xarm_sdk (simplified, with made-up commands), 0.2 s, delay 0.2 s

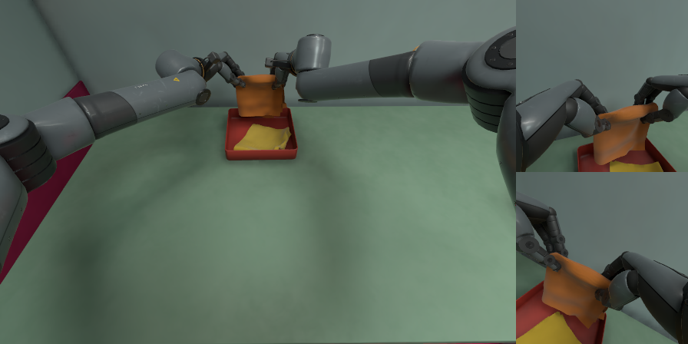R 813 -51 165, 26 24 -93, 96 5 28, 1, tips 17 40 122, 24 56 124, 6 58 124, -13 52 121. L 813 49 179, 22 -68 -70, -96 -3 -27, 0, tips 16 -34 125, 24 -50 125, 6 -50 126, -13 -48 121. Base. Head 0 49. Camera 128 0 537, 66 0 -75, 0 -100 0
right.set_servo_cartesian([813.0, -51.3, 164.7, 163.0, -12.7, 97.1])
right.set_gripper_position(6)
right.move_thumb(17.0, 40.0, 121.7)
right.move_index(24.4, 56.5, 123.7)
right.move_middle(5.6, 57.9, 124.3)
right.move_ring(-13.0, 52.4, 120.8)
left.set_servo_cartesian([812.7, 49.1, 178.6, -158.6, -41.1, -102.4])
left.set_gripper_position(0)
left.move_thumb(16.3, -34.1, 124.5)
left.move_index(23.8, -50.5, 124.9)
left.move_middle(5.6, -50.3, 126.0)
left.move_ring(-12.6, -47.8, 121.1)
base.move(0.0, 0.0, 0.0)
head.move(-0.1, 48.7)

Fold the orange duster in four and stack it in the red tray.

right.set_servo_cartesian([817.9, -50.7, 150.1, 162.6, -12.6, 97.2])
right.set_gripper_position(0)
right.move_thumb(18.2, 50.7, 117.6)
right.move_index(23.4, 48.7, 120.8)
right.move_middle(5.6, 53.3, 122.3)
right.move_ring(-13.2, 52.2, 120.8)
left.set_servo_cartesian([818.0, 50.1, 164.1, -158.3, -40.9, -102.6])
left.move_thumb(18.6, -57.1, 116.6)
left.move_index(22.7, -37.2, 119.8)
left.move_middle(5.6, -42.9, 122.2)
left.move_ring(-13.1, -48.2, 121.1)
base.move(0.2, 0.0, 0.0)
